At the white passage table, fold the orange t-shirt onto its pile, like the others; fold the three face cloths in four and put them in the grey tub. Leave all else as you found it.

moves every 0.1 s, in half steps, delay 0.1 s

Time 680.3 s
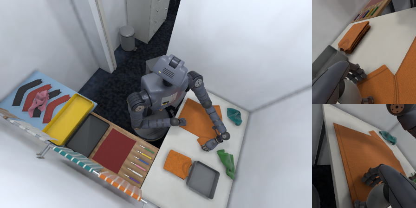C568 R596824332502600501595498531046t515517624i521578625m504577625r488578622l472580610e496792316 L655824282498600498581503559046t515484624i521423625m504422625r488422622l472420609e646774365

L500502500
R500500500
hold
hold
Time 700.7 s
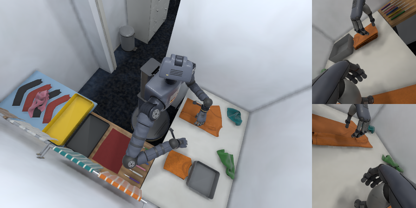C568 R586797283500600500597500523043t515518624i521576625m504576625r488577622l472578610e489739245 L627798332500600500521500598044t515483624i521424625m504424625r487423622l472422609e618785423

Le452526469
Le444526462
Le444522460
Le445520458
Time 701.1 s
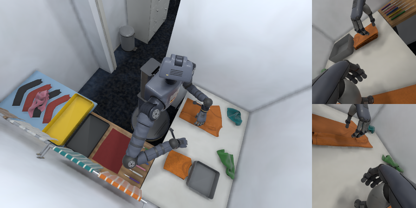C568 R586797283500600500597500523043t515518624i521576625m504576625r488577622l472578610e489739245 L627798332500600500521500598044t515483624i521424625m504424625r487423622l472422609e610789417

Le462512469
hold
hold
hold
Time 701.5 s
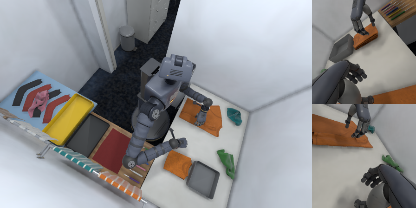C568 R586797283500600500597500523043t515518624i521576625m504576625r488577622l472578610e489739245 L627798332500600500521500598044t515483624i521424625m504424625r487423622l472422609e602792411

B500500505
B500500514
B500500527
B500500540
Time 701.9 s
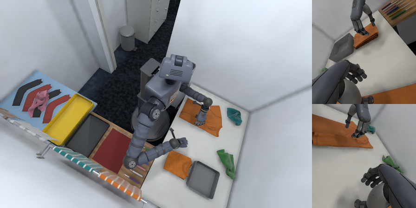C568 R587797283500600500597500524043t515518624i521576625m504576625r488577622l472578610e492739244 L628798333500600500519500598044t515483624i521424625m504424625r487423622l472422609e602792412

R503498503 L501500503 B500500551
L501500503 B500500559
L501500503 B500500566
R500500500 B500500571
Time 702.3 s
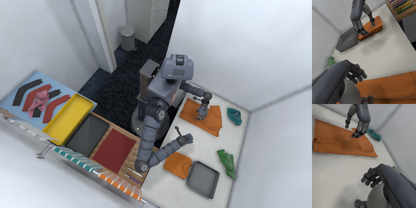C568 R600797292500600500592500538043t515518624i521576625m504576625r488577622l472578610e511739239 L633798347500600500505500600044t515483624i521424625m504424625r487423622l472422609e595792422

B500500574
B500500574
B500500573
B500500569
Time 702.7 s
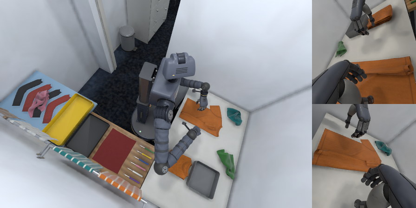C568 R617797308500600500581500558043t515518624i521576625m504576625r488577622l472578610e542739237 L637798370500600500482500598044t515483624i521424625m504424625r487423622l472422609e583792434

B500500563
B500500555
B500500546
B500500535
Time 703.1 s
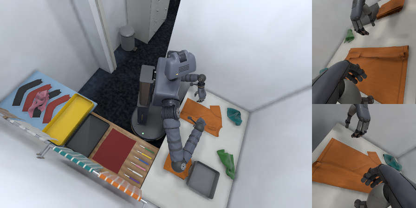C568 R628797325500600500568500573043t515518624i521576625m504576625r488577622l472578610e569739241 L636798389500600500463500593044t515483624i521424625m504424625r487423622l472422609e570792442

B500500523
R499500497 L499500497 B500500510
hold
hold
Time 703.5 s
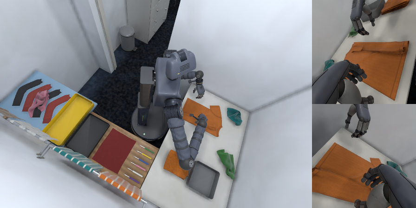C568 R632797333500600500563500578043t515518624i521576625m504576625r488577622l472578610e579739243 L634798397500600500456500590044t515483624i521424625m504424625r487423622l472422609e565792444

hold
hold
R511500504t500501500i500498500m500498500r500498500l500499500 L500502500t500498500i500502500m500502500r500502500l500501500e501498509
R524500509t500505500m500499500 Lt500495500e502496518
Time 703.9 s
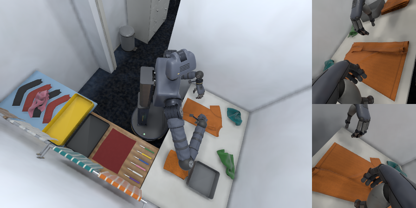C568 R631797332500600500563500578043t515518624i521576625m504576625r488577622l472578610e579739243 L634798396500600500456500590044t515483624i521424625m504424625r487423622l472422609e565792444

R539500515t500501500m500499500 L498504499t500498500e501496522
R553500519500498500500 L498508499500502500500e499496521
R564500522 L496510499
R572502524500498500500 L496510499498502499500
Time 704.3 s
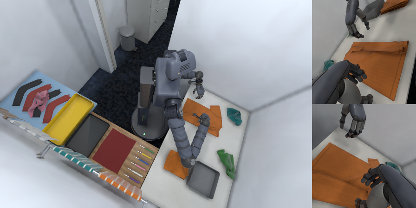C568 R640797335500600500562500578040t515520624i521574625m504575625r488575622l472577610e585743247 L634799396500600500457500590039t515480624i521425625m504426625r487425622l472423609e565791448

R575502528 L496510499498504499500
R575502528500498500500 L496510499
R573504527 L496512499500502500500
R572504529501498498500 L494512498500502500500
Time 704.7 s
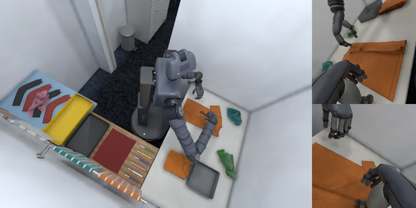C568 R656797341499600500561501579040t515519624i521574625m504575625r488575622l472577610e596748256 L633801396501600499459501591040t515480624i521426625m504426625r487425622l472423609e564791449

R572506531501496498500 L494512498500502500500
R572506531 L496512499500502500500
R570508535500498500500 L496512499500504500500
R569508538499496497500 L494514498498504499500
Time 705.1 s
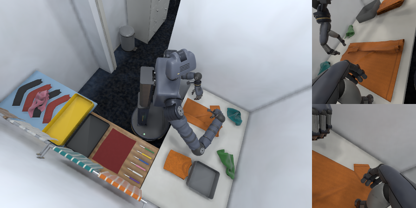C568 R672799348499600500559500580041t515519624i521574625m504575625r488575622l472577610e607751267 L632804395501600499460501592040t515480624i521426625m504426625r487425622l472423609e562791449

R562510544501496498500 L492518497498504499500
R559514547501496498500 L491520497500504500500
R556520551501494498500 L491520495500504500500
R552526551501494498500 L493520495498504499500
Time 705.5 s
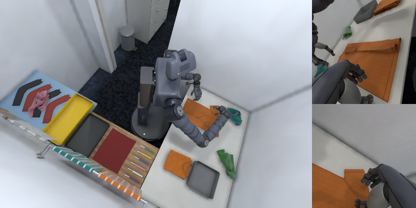C568 R686801357499600500557500582041t515519624i521574625m504575625r488575622l472577610e617752282 L630808395501600499463501593040t515480624i521426625m504426625r487425622l472423609e559791450

R547532551503494497500 L492522497498506499500
R544538548503492497500 L491522497
R538540542501494496500 L491520495500504500500
R529538536501494498500 L493518495500504500500
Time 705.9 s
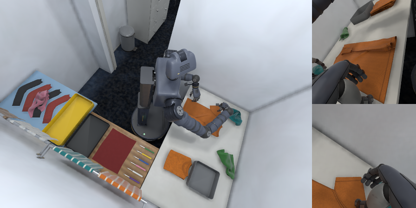C568 R697809369500600502552498585041t515519624i521574625m504575625r488575622l472577610e624753299 L629812394501600498466502594040t515480624i521426625m504426625r487425622l472423609e557791451

R518532526501496498500 L494514498498504499500
R511524517501498498500 L496510499
R504514506
hold
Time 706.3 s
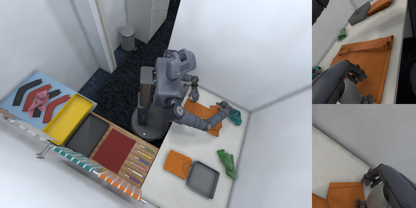C568 R702816375501600502549498587041t515519624i521574625m504575625r488575622l472577610e626754311 L628816393501600497469503595040t515480624i521426625m504426625r487425622l472423609e555791451

hold
L500500500
hold
R500502500 L500504500
